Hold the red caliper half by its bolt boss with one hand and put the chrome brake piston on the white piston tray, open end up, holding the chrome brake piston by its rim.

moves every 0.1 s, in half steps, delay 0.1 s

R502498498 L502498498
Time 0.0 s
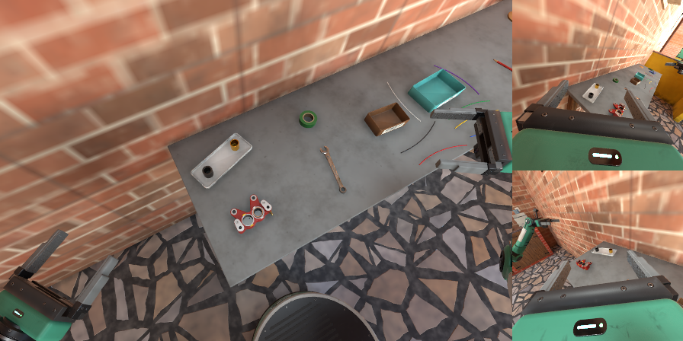C566 R588608317404519519520503598110e673671259 L425613266539514591592487462110e414660142

R494502497500498498500 L504502500
R483508494 L510506501498502502500
R463522492501494494500 L522518504495506507500
R442536488503490488500 L537528506493510509500
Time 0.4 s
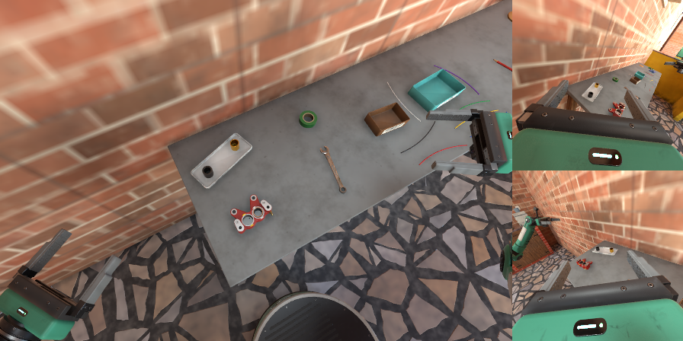C566 R586610316404520518519503598110e673670259 L427614266540516590591488461110e414660142

R424546484502486484500 L549540511489514511500
R416550480502484482500 L560548514487516515500
R412554481502484482500e484480542 L564552516485518516500
R411554479502484480500e473484547 L566556515485518516500
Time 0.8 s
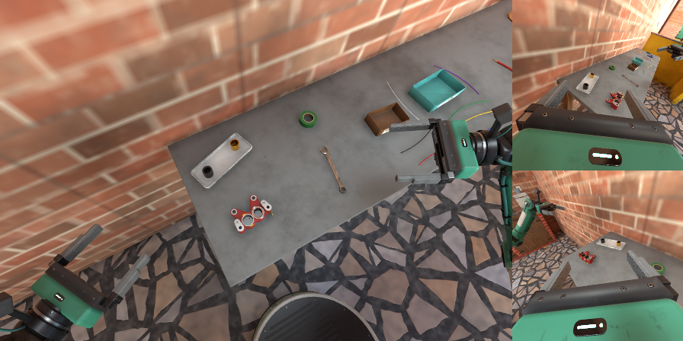C566 R569620313405531508508500600110e673667264 L438624269547527584588493453110e414659145

R411554479502484482500e461488550 L566556513486520518500
R412554481504484481500e451494551 L566556513486520518500
R412556481502484482500e439502552 L566556515485518516500
R414556481502484480500e429506549 L564556518485518516500
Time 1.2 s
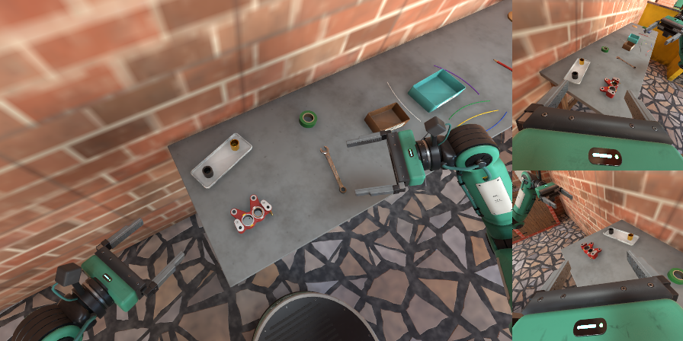C566 R550632310410544498496498600110e665665274 L451636273554541573581498441110e414660152

R413556479502484480500 L562556516484518518500
R413556479502484482500 L562556516484518518500
R413558479502484482500 L562556516485518516500
R415558478502484482500 L560558518485518516500
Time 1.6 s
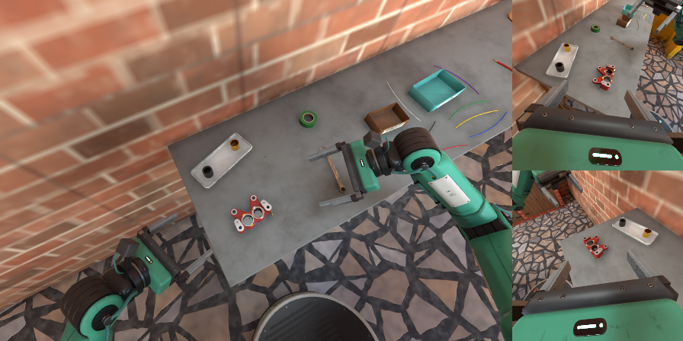C566 R532644306418556488484498599110e650666283 L465648277557556560573500431110e415661162

R417560478504484481500 L556558520485518516500
R419562478504484481500 L556558520485518516500
R425562477502486482500 L552552521487516513500
R432558479501488486500 L542544520491510511500
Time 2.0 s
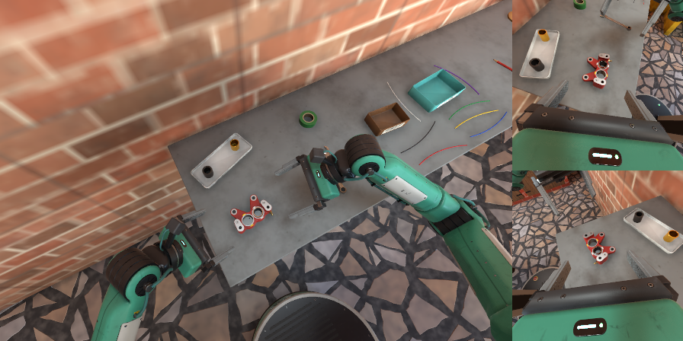C566 R514657301429567480472499596110e633668290 L477661281557568546563500422110e418662174

R448546483501492492500 L530532515497506506500
R467530487 L519520508
R485514491 L510510503
R495506494
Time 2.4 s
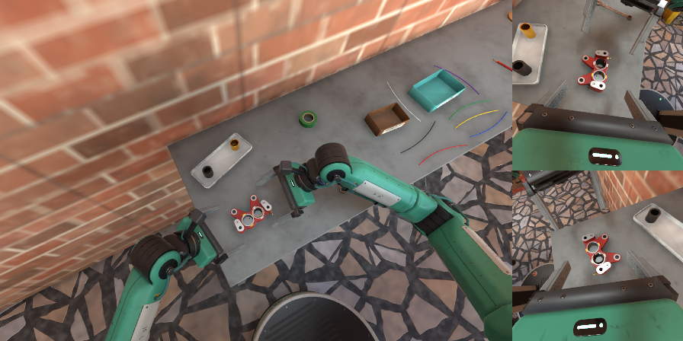C566 R504666298434571477467500595110e622669291 L482667284557571542560500420110e421664181

L504500500
L502498500
hold
hold
hold
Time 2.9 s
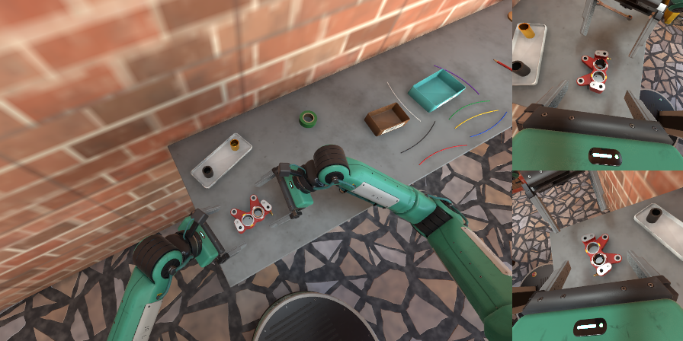C566 R504666298433571477468500595110e621670290 L483667285557571542560500420110e422665181

hold
hold
R502496498 L502496498
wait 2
L502498498
hold
R500500498500500500483 L502500498500500500480
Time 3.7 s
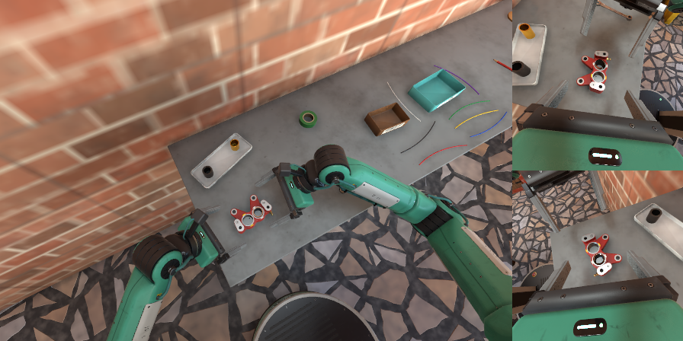C566 R504666298433571477468500595110e621670290 L483667285557571542560500420110e421664181

R498504496 L506508501
R495514494500500500469e491512493 L513518507498500500469
R489526493 L523534512
R483534492502498500483 L528544515500498502480
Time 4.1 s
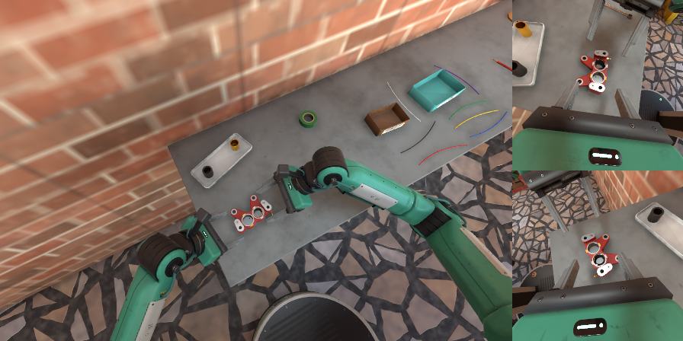C566 R503668298433571477468500595076e621671290 L485670286557571542560500420071e422665182

R483530492 L523544514
R487524493 L517534508500500500500
R496514496 L509520505
R500506498 L504508502
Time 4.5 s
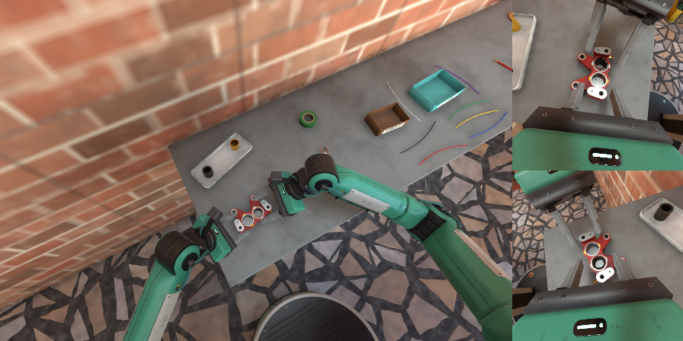C566 R500675296434571477467500594058e619674288 L489679288556571542560500420051e426669183

R500500498 L502502500
R500498498
hold
L502498498500500500460
L502498498500500500460
L502498498500500500460
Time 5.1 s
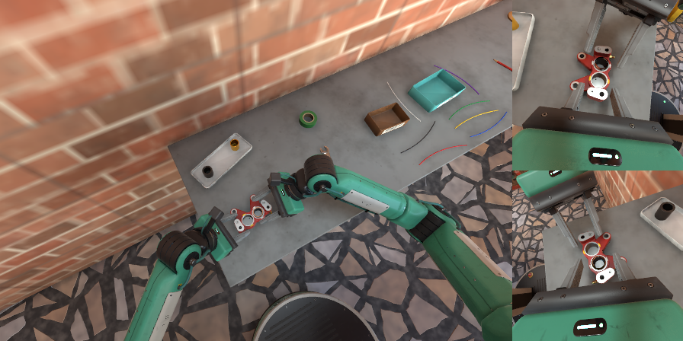C566 R500675296434571477467500594058e619674287 L489679288556571542560500420051e426670183

hold
hold
L500498498500500500462
hold
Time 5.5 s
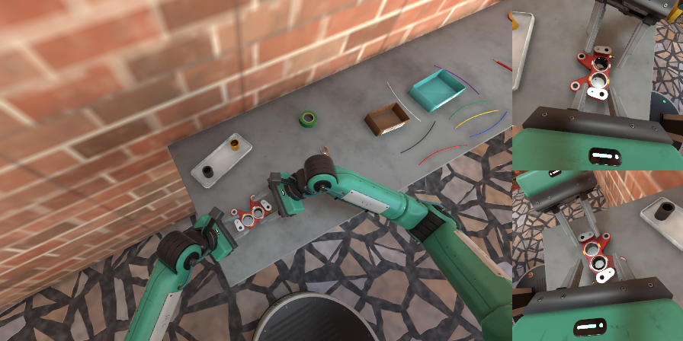C566 R500675296434571477467500594058e619674287 L489679288556571542560500420038e426670183

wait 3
R498504496498500500489
R493510495498500500484
R491514495
R494512497
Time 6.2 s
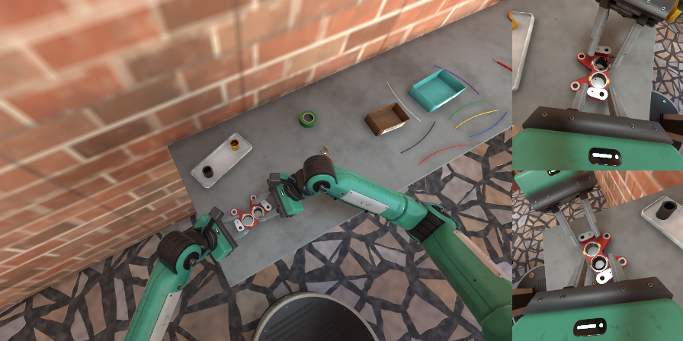C566 R499676296434571476467500594042e618675287 L489679288556571542560500420038e426670183

R496508496
hold
hold
R502500498500500500460 L502498500
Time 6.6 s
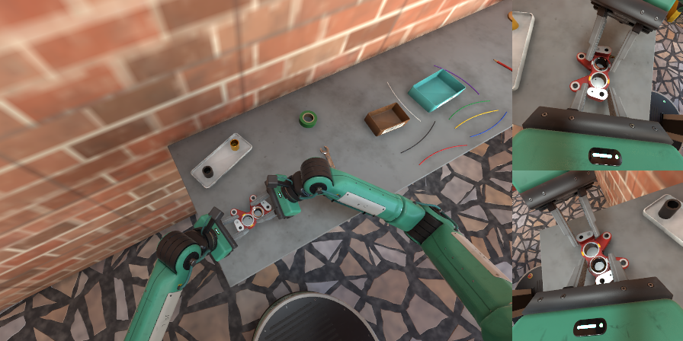C566 R498678296434571476467500594042e618675286 L489679288556571542560500420038e426670183

R502500498500500500460
R502500498500498500465
hold
hold
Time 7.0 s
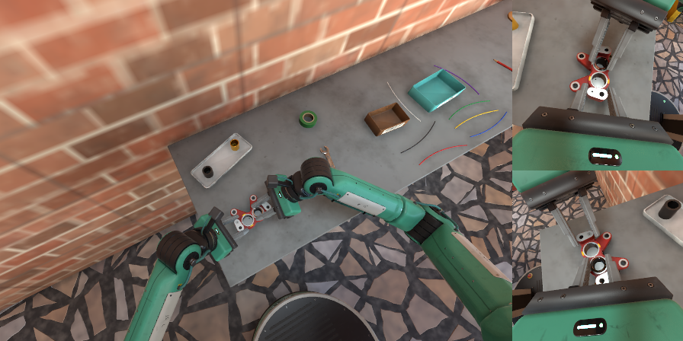C566 R498678296434571476466500594029e618675286 L489679288556571542560500420038e426670183

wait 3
R500494498
R500486498
R500474498
R502466498
R502464498500500500500
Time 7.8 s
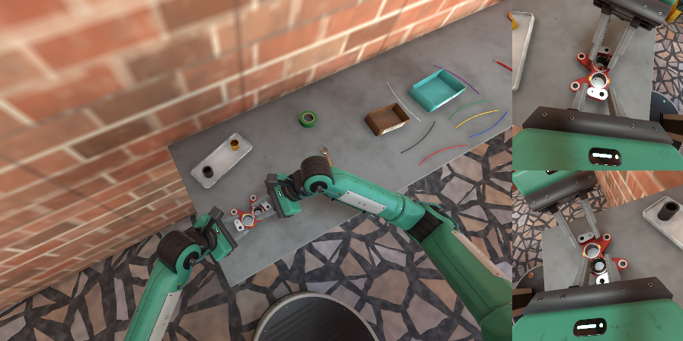C566 R498676296434571476466500594029e617674287 L489679288556571542560499420038e426670183

R500460500
R491452511500504500500
R481450530500510500500
R462466560500516500500e453480515
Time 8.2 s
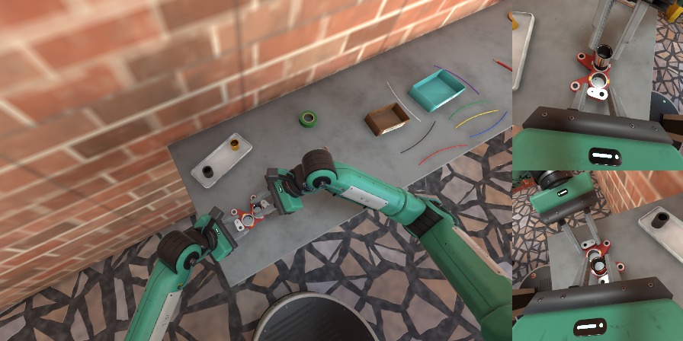C566 R497668297434571477467500594029e615671291 L489679289556571542560500420038e426670183

R446488586500520500500
R439500597500522502500
R440502599500524502500
R440502599502524500500
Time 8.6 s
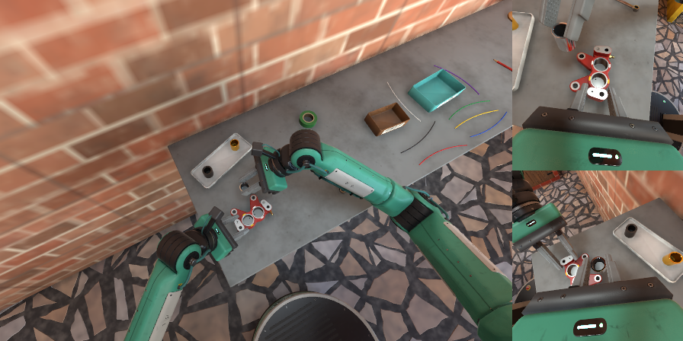C566 R487664313431571485479501598029e604666294 L489679289556571542560499420038e426670183

R440506599502524500500
R443512592502522502500e432474505
R450520583502520502500e438478500
R466522558e453486497
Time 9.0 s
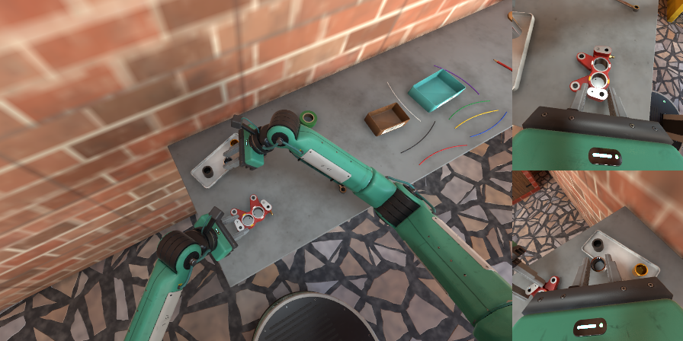C566 R474666333430571496495501600029e591660296 L489679289556571542560500420038e426670183

R481520532502506500500
R495514513
R500504504
R502500500
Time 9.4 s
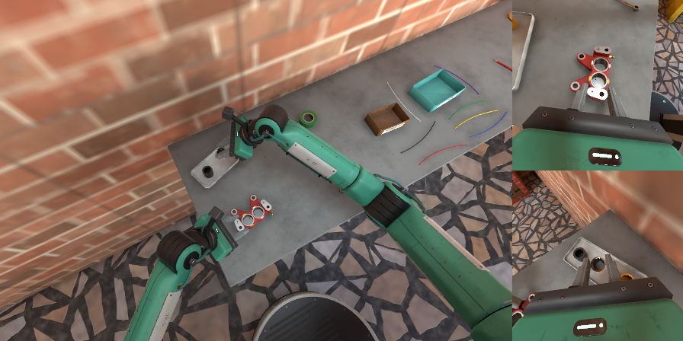C566 R469670341430571500501500600029e585658296 L489679289556571542560500420038e426670183

hold
hold
hold
R502510498
R502524498
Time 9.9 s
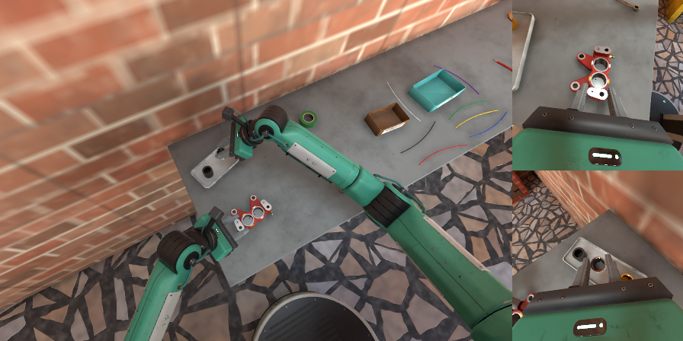C566 R469670341430571500501500600029e585658296 L489679289556571542560500420038e426670183

R502534500
R502534500
R502524498
R502514498
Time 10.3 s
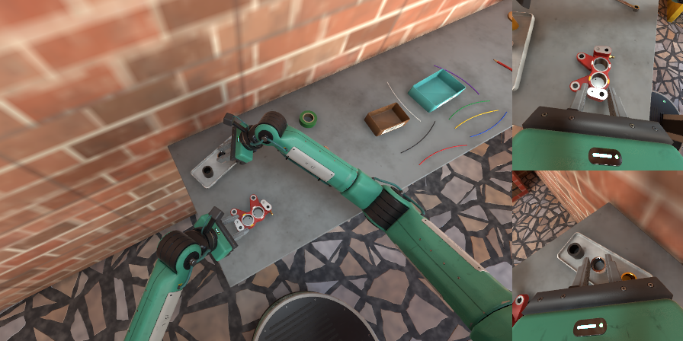C566 R469678342430571500501500600029e585660294 L489679289556571542560500420038e426670183

hold
R502500498
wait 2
R502500498500500500519
hold
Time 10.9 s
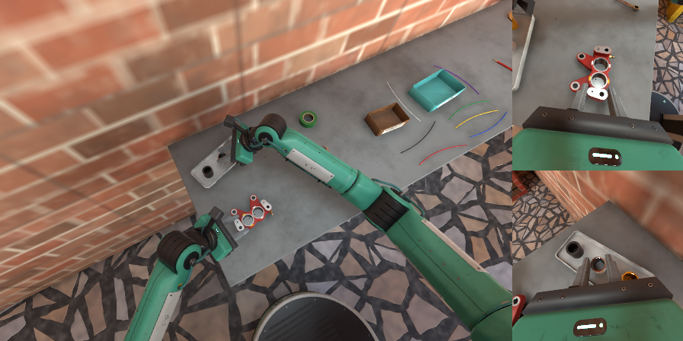C566 R469679342430571501501500600029e586661294 L489679289556571542560500420038e426670183

hold
hold
R504490500 L500498498500500500522
R508478499
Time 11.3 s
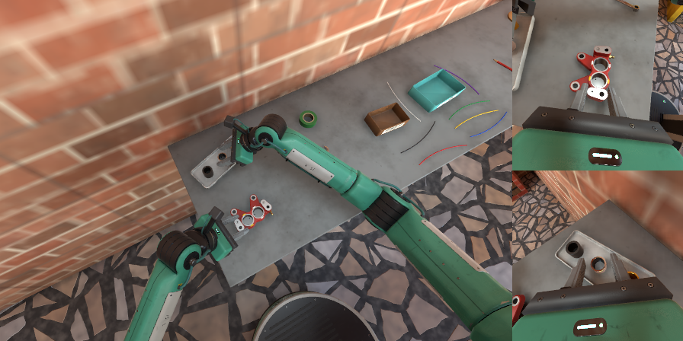C566 R469679341430571501501500600048e586661294 L489679289556571542560500420038e426670183

R520458496
R535438488
R549426485 L502490498
R556424480 L497480494
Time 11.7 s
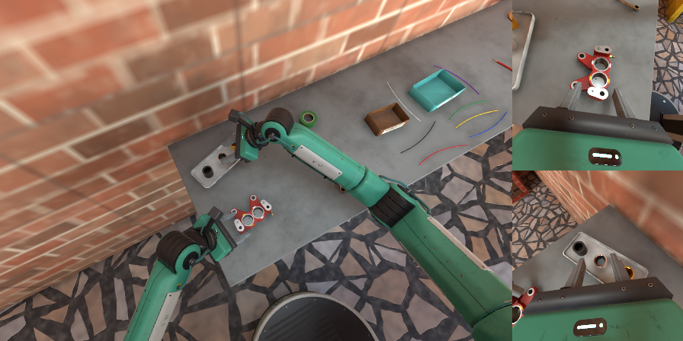C566 R474670340430571501501500600048e589660296 L489679288556571542560499420060e426670183

R548436479 L490460485e492490499
R535454484 L481438470e481482492
R519474490 L475426456
L475426448
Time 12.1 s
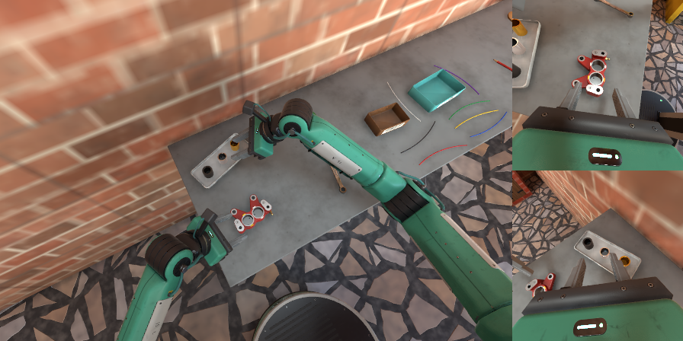C566 R483658337430571501501500600048e598658299 L486670284556571542560500420060e424667182

L481438452
L488456465
L494476481
L499490492
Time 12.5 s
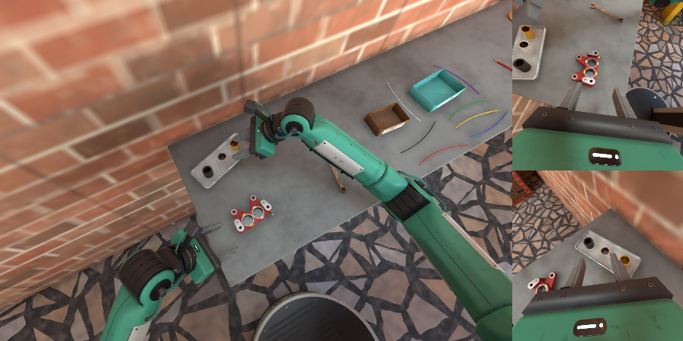C566 R483658337430571501501500600048e598657299 L482658276556571542560500420060e418662177

hold
hold
hold
hold
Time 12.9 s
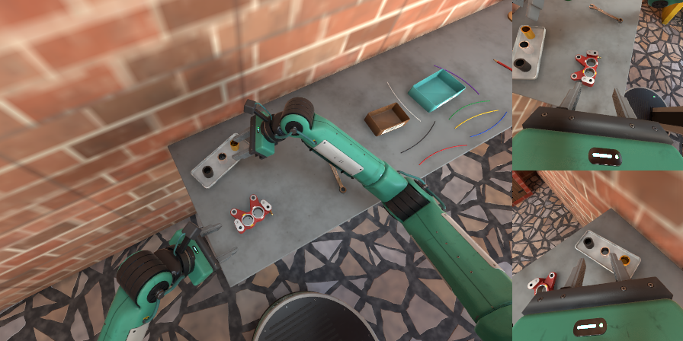C566 R483658337430571501501500600048e598657299 L482658275556571542560499420060e418661177

hold
hold
hold
hold
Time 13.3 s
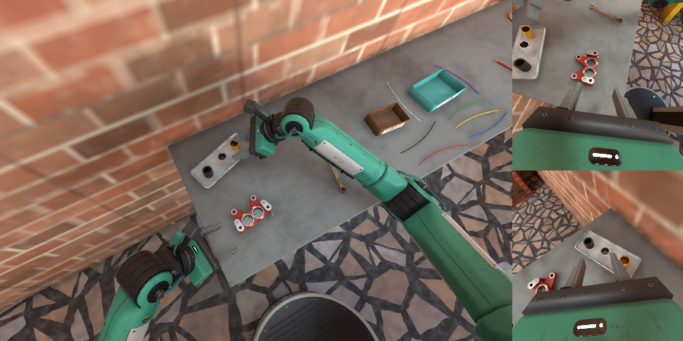C566 R483658337430571501501500600048e598657299 L482658275556571542560499420060e418661177

done
